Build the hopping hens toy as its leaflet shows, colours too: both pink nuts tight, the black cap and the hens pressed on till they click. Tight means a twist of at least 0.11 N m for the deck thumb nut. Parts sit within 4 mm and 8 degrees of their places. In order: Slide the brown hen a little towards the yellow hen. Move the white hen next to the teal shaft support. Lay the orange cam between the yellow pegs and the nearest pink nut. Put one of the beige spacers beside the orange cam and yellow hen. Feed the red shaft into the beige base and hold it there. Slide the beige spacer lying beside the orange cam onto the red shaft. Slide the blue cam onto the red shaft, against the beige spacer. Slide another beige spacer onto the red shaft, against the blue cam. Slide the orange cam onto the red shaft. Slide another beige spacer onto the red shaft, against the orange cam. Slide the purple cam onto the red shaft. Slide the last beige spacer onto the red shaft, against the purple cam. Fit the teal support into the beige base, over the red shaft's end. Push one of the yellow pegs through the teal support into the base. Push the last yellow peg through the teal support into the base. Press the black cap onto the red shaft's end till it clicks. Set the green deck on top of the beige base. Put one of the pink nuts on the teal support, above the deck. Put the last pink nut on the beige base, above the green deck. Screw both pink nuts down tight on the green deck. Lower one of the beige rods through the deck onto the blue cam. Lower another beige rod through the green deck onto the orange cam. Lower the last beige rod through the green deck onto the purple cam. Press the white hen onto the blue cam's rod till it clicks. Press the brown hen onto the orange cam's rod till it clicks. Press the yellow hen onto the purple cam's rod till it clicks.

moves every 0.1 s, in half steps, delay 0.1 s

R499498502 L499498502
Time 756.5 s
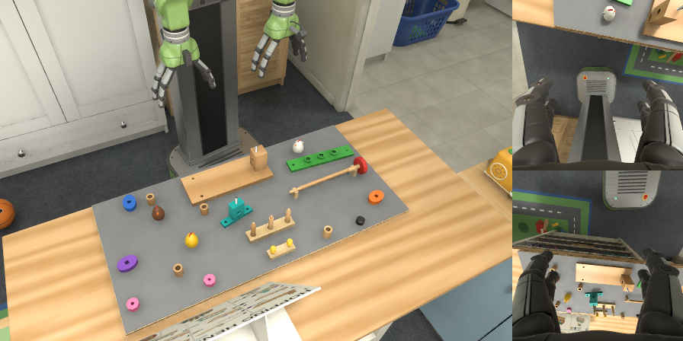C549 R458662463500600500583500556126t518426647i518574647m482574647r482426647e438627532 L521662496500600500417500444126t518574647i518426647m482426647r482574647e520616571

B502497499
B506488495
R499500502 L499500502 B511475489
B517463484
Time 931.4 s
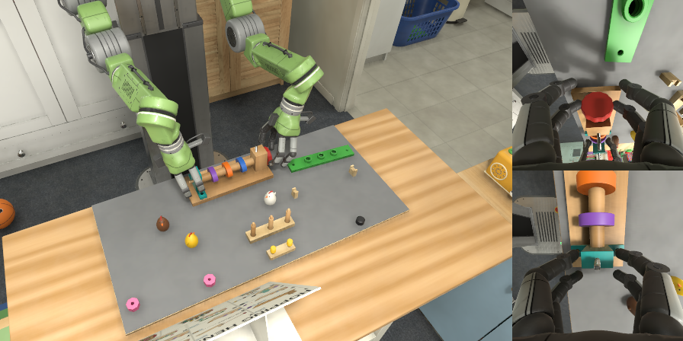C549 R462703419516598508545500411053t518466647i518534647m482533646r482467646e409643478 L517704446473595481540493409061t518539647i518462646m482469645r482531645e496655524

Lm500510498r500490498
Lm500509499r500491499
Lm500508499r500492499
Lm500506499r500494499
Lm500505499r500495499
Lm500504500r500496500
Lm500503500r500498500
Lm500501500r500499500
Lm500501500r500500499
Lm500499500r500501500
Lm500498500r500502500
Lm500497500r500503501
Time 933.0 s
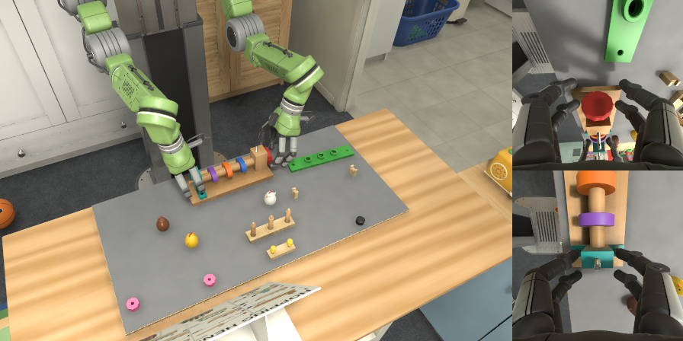C549 R462703419516598508545500411053t518466647i518534647m482534646r482466646e409644478 L517704446473595481540493409061t518539647i518462646m482463646r482537646e496655524

hold
R499496502 L499496502t500497500i500503500m500503500r500497500
R499484502 L499480502t500492500i500508500m500509500r500491500
R499466502 L499460502t500488500i500512500m500512500r500488500
R499440502 L499432502t500488500i500512500m500512500r500488500
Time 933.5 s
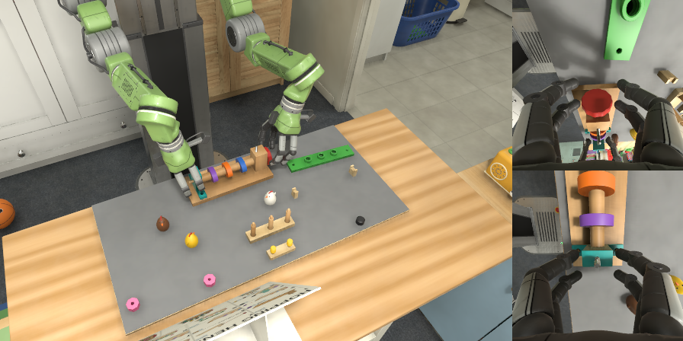C549 R462701419516598508545500411053t518466647i518534647m482534646r482466646e409643478 L517702446473595481540493409052t518534647i518466646m482467646r482534646e496655524

R497422501 L500414496500498500500t500489500i500512500m500511500r500489500
R482416496499500502500 L506414469503488499500t500491498i500512497m500512497r500488497
R460422490500500504500 L509426440504478500500t500498500i500501500m500501500r500499500
R434444480498500508500 L513452413505470498500t500497499i500504499m500504499r500496499
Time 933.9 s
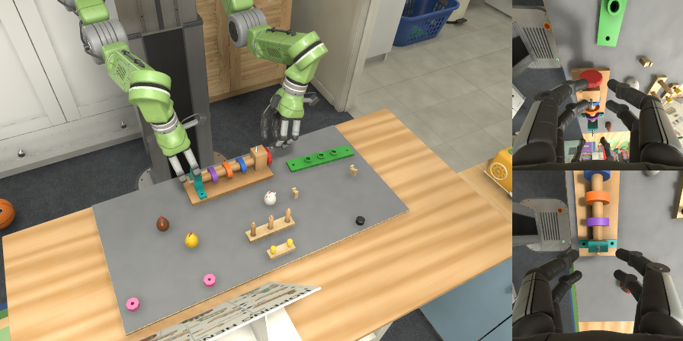C549 R459685418516599507545499411053t518466647i518534647m482534646r482466646e409637478 L518685442475595480546494411024t518520646i518480645m482481645r482520645e498649520

R415468473497500510500 L515478399506462496500t500487495i500518494m500517494r500482494
R404488469497500510500 L516492392506458496500t500500501i500500501m500499501r500500501
R401496470495500511500 L517496391504458497500t500496499i500506499m500505499r500494499
R400500472495500511500 L517496391504458497500t500508503i500490504m500490504r500510504
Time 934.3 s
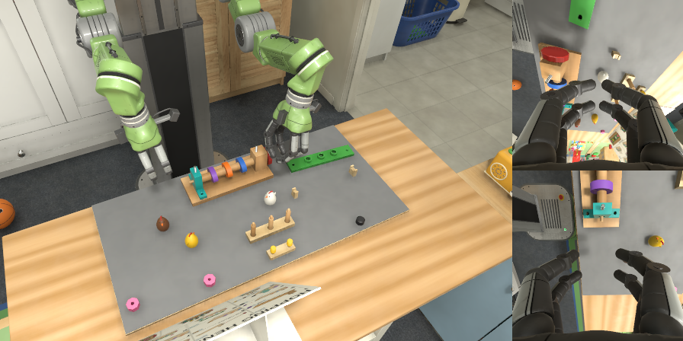C549 R442679412510599505545500411053t518466647i518534647m482534646r482466646e407633479 L521681420482596480567497426012t518515645i518487644m482487644r482513644e503643504

R400502472495500511500 L517498391504458495500m500494502
R405506472495500511500 L517498391504458495500
R415512474496500509500 L514504392504458497500
R440522482498500508500 L515524400503462499500
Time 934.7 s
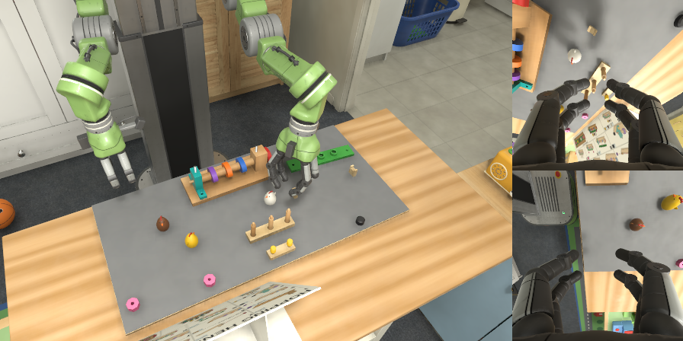C549 R422680406503600501545500411053t518466647i518534647m482534646r482466646e404634479 L525681397489597481586499449024t518520646i518480647m482480646r482520647e507634484

R465526490 L512550415501468498500
R486518498498500504500 L510574447499478497500
L506586474499488497500
L504576495
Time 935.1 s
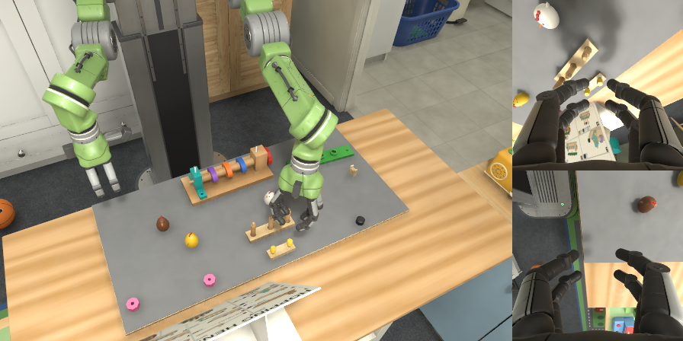C549 R415685404501600501545500411053t518466647i518534647m482534646r482466646e403637479 L527693382493598482594501467025t518521647i518480647m482480646r482520647e509623468

L504552502
L502530505
L501514503
hold
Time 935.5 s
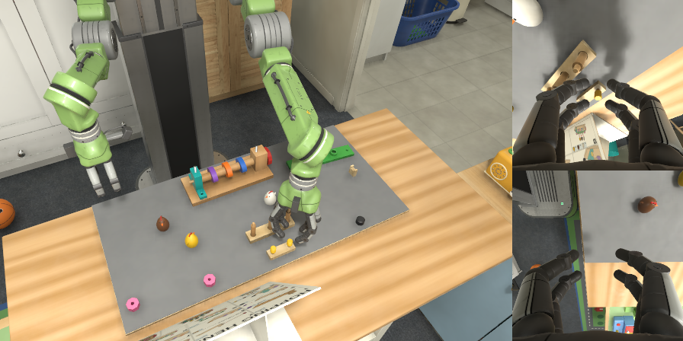C549 R415685404500600500545500411053t518466647i518534647m482534646r482466646e403637479 L527702381493598481595500467025t518521647i518480647m482480646r482520647e510622465

hold
hold
hold
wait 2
Re502524492 L499498506e501494498
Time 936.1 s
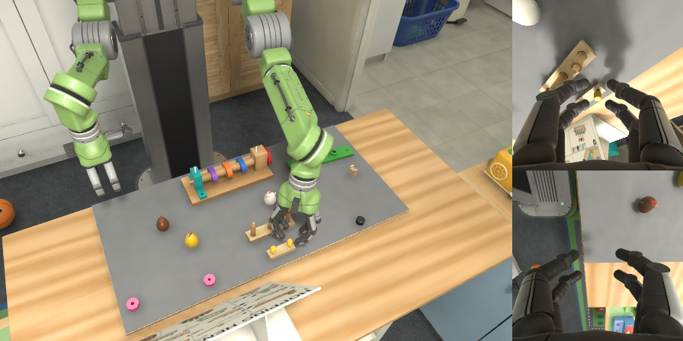C549 R415685404500600500545500411053t518466647i518534647m482534646r482466646e403637479 L527703381494598481595500467025t518521647i518480647m482480646r482520647e510623465

hold
R499498502
hold
hold
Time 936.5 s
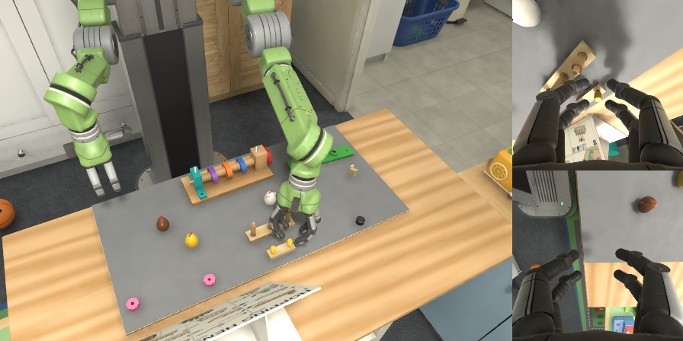C549 R415685404500600500545500411053t518466647i518534647m482534646r482466646e403640478 L527703381494598481595500467025t518521647i518480647m482480646r482520647e510622465

L500508504
L500520504
L500520504
L500512504
L498506504497498501500
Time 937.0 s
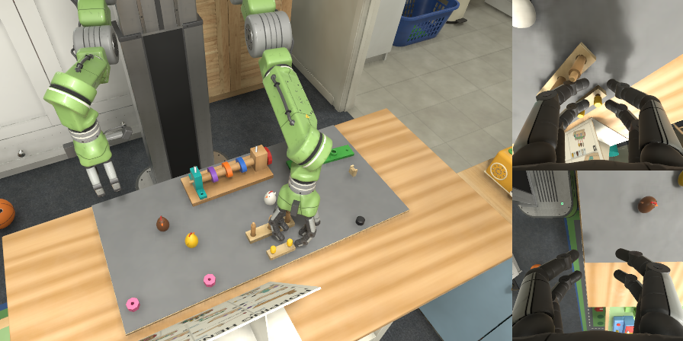C549 R415685404500600500545500411053t518466647i518534647m482534646r482466646e403640478 L528706381494598481595500467025t518521647i518480647m482480646r482520647e510622464

L498502504
hold
hold
hold
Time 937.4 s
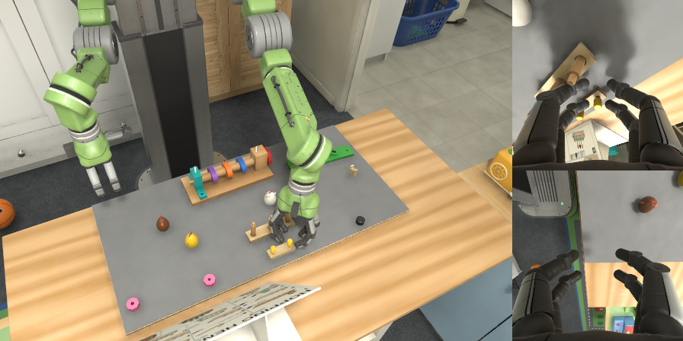C549 R415685404500600500545500411053t518466647i518534647m482534646r482466646e403640478 L527707381493598480595500468025t518521647i518480647m482480646r482520647e510622465

hold
Lt500495500i500506500m500504500r500494500
hold
Lt500495500i500506500m500504500r500494500
Lt500495500i500506500m500504500r500494500
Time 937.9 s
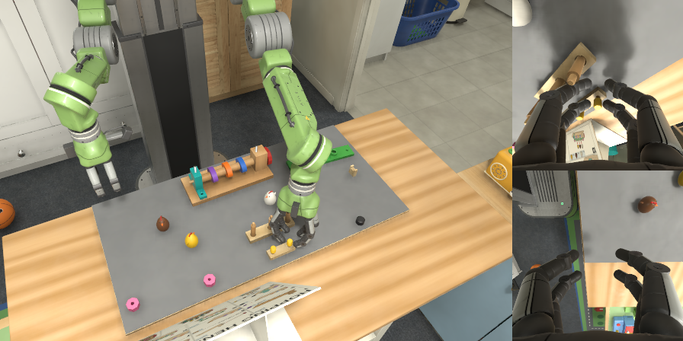C549 R415685404500600500545500411053t518466647i518534647m482534646r482466646e403640478 L527707381493598480595500468016t518516647i518484647m482483646r482516647e510622465

Lt500495500i500506500m500504500r500494500
Lt500495500i500506500m500504500r500494500
L500498504t500495500i500506499m500499500r500499499
Lt500495500i500506500m500500499
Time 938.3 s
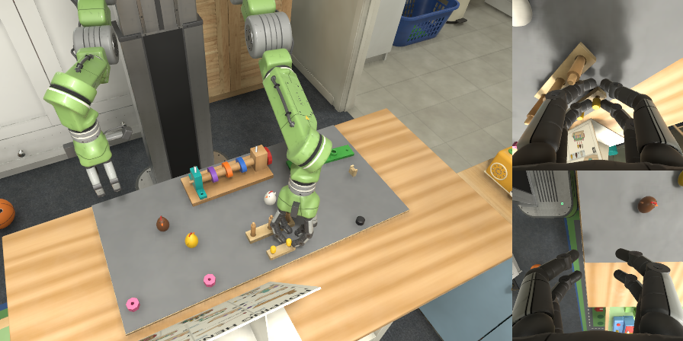C549 R415685404500600500545500411053t518466647i518534647m482534646r482466646e403640478 L527707381493598480595500468004t518510647i518491647m482485647r482512648e510622465

Lt500495500i500504500
Lt500499499i500502499m500504499r500496499
Lt500496498i500507496m500509498r500490497
Lt500498498i500505497m500506498r500493498
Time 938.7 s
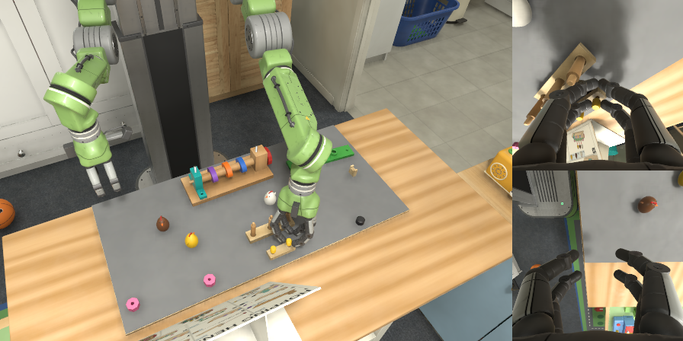C549 R415685404500600500545500411053t518466647i518534647m482534646r482466646e403640478 L528707381493598480595500468000t518508647i518494647m482484646r482512647e511622465

Li500504498
hold
hold
L498482504
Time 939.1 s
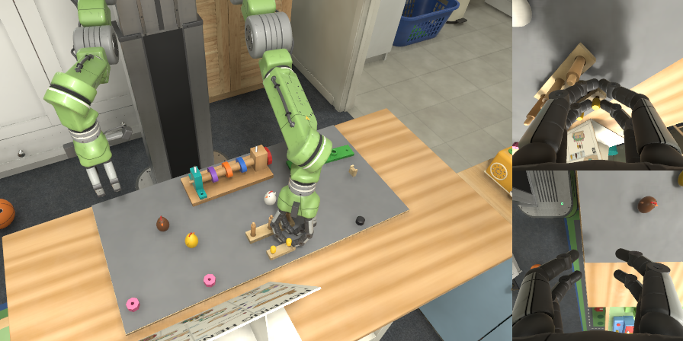C549 R415685404500600500545500411053t518466647i518534647m482534646r482466646e403640478 L528707381493598480595500468000t518508646i518495646m482485646r482511647e511622465

L498464504
L498440504e495510515
L499424506e497506512
L499406506e499496506
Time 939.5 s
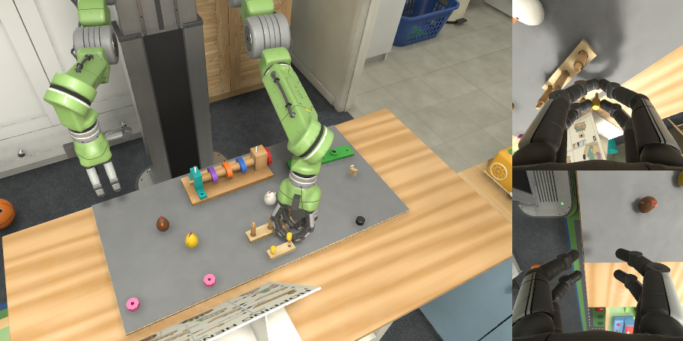C549 R415685404500600500545500411053t518466647i518534647m482534646r482466646e403640478 L527699381494598480595500468000t518508646i518495646m482485646r482511647e510624467

L494400508
L477404520502494501500
L459416536502486501500
L436442554501478503500
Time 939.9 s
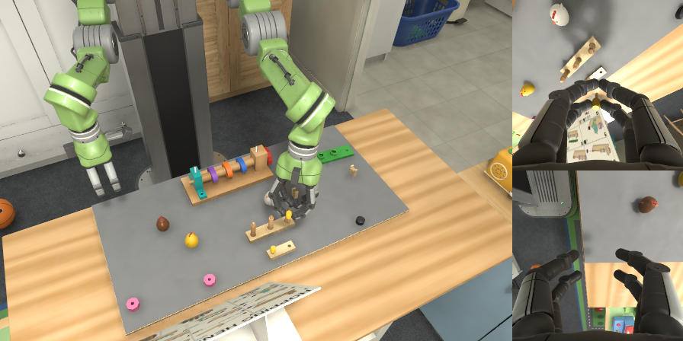C549 R415685404500600500545500411053t518466647i518534647m482534646r482466646e403640478 L524679384494598479596500471000t518508646i518495646m482485646r482511647e508624470

L420468566501472503500
L410490572503470504500
L408496571503470504500
L408502571502470505500
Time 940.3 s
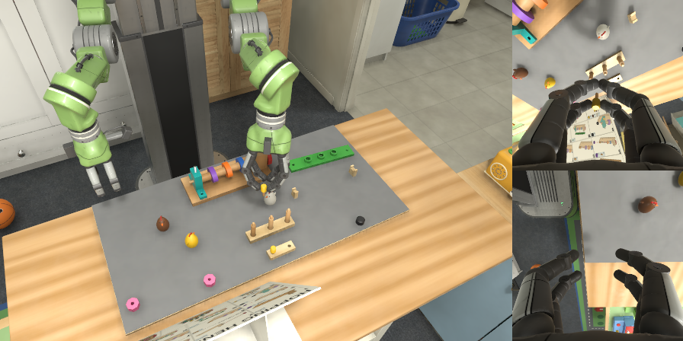C549 R415685404500600500545500411053t518466647i518534647m482534646r482466646e403640478 L508673397497598478600500490000t518508646i518495646m482485646r482511647e499631483

L410502572502470505500
L407502573502470505500
L407500573501468503500
L408502571501468503500
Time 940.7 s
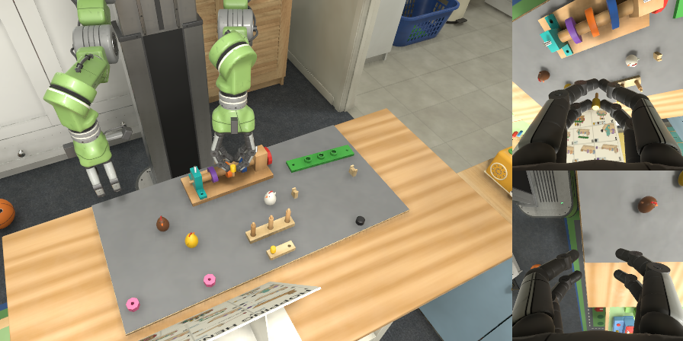C549 R415685404500600500545500411053t518466647i518534647m482534646r482466646e403640478 L489673412500597477599503512000t518508646i518495646m482485646r482511647e490637497

L408502571501470503500
L408508571500470504500
L412520568500470504500
L428546557501476503500
